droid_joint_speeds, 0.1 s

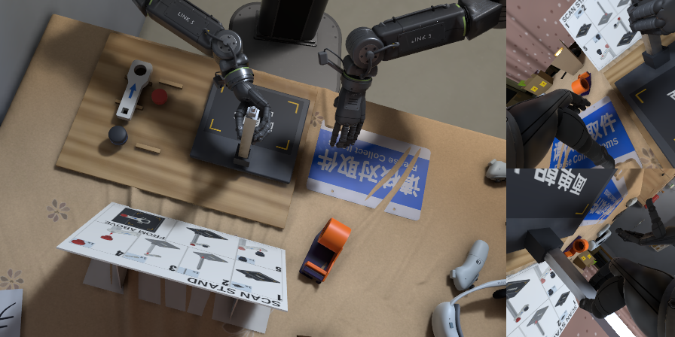R joints 77 55 -85 117 2 -35 -16, 619 -140 161, 99 -16 -3, 15 97 -19, 16, tips 11 25 104, 14 54 105, 3 53 105, -11 51 102, -23 48 91. L joints 114 29 -112 108 69 -68 85, 543 62 118, 0 0 -100, -100 0 0, 81, tips 13 10 103, 18 -89 104, 3 -90 105, -11 -90 102, -24 -88 86. Torso joints 547. Base. Camera 1013 -186 1164, -31 6 -95, -8 99 9

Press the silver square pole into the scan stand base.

[-0.06, 0.00, 0.01, 0.01, -0.06, -0.01, 0.03, 0.99, 0.000, 0.000, 0.000, 0.000, 0.000, 0.000, 0.000, 0.000, 0.000, 0.000, 0.000, 0.000, 0.000, 0.000, 0.000, 0.00, 0.00, 0.00, 0.00, 0.00, 0.00, 0.00, 0.00, 0.000, 0.000, 0.000, 0.000, 0.000, 0.000, 0.000, 0.000, 0.000, 0.000, 0.000, 0.000, 0.000, 0.000, 0.000, 0.000, 0.000, 0.000, 0.00]
